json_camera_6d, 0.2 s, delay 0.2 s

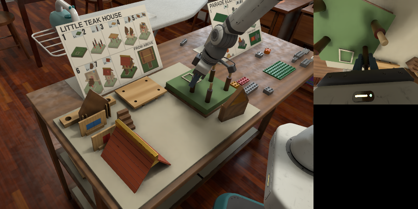R 144 -87 961, -34 61 71, -43 57 -70, 19. Base. Camera 651, 5 -75 -66
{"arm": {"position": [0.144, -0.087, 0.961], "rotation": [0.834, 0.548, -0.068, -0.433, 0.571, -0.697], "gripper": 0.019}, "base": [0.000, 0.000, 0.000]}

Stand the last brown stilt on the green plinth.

{"arm": {"position": [0.143, -0.074, 0.972], "rotation": [0.834, 0.548, -0.068, -0.432, 0.571, -0.697], "gripper": 0.000}, "base": [0.000, 0.000, 0.000]}
